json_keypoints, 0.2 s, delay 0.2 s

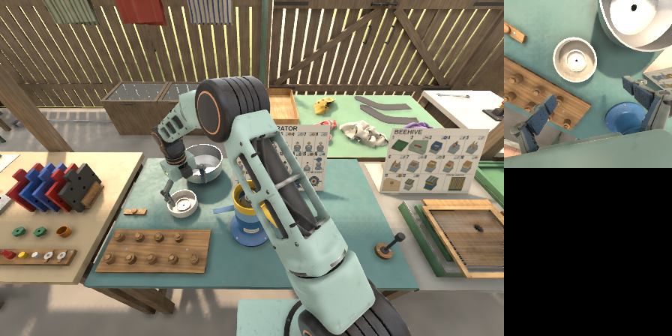R 482 378 116, -1 -1 -100, 75 -66 0, 138. Base. Camera 0 136 766, 69 0 -73, 0 -100 0
{"arm": {"points": [483.7, 379.3, 236.0, 423.0, 429.7, 115.9, 541.7, 325.4, 116.2]}, "base": [0.0, 0.0, 0.000]}

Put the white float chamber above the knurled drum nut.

{"arm": {"points": [499.4, 428.5, 203.1, 449.4, 488.9, 82.7, 549.8, 366.9, 83.5]}, "base": [0.0, 0.1, 0.000]}
